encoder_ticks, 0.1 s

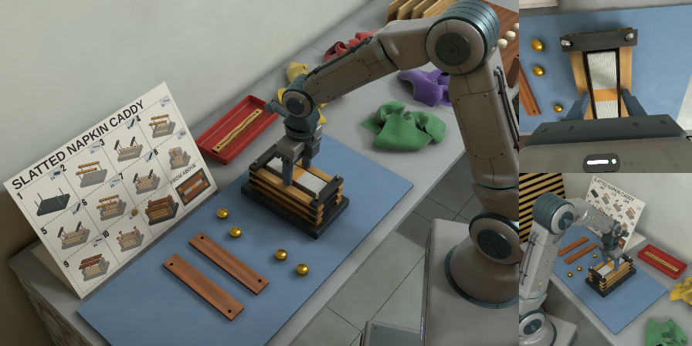R joints 29 24 12 113 -6 44 11, 491 -152 115, 1 0 -100, -43 -90 -1, 62. Torso joints 502. Base. Camera 350 760 1091, 17 -66 -73, -97 -24 0
2382,2322,2183,3330,1975,2544,2177,62,502,0,0,2048

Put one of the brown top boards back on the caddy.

2382,2320,2183,3330,1975,2545,2177,62,502,0,0,2048
